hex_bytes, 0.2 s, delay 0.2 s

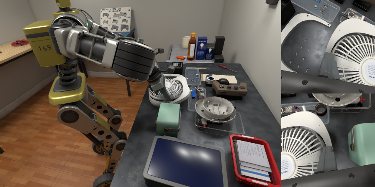R 95 443 590, 48 87 -5, -8 -1 -100, 0. L 94 443 782, 57 82 6, 7 2 -100, 0. Base. Camera 1271, -5 57 82, 100 8 0

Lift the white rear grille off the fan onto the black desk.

8087FC7BB800800800FF281C8047B8800800800FFF800800800
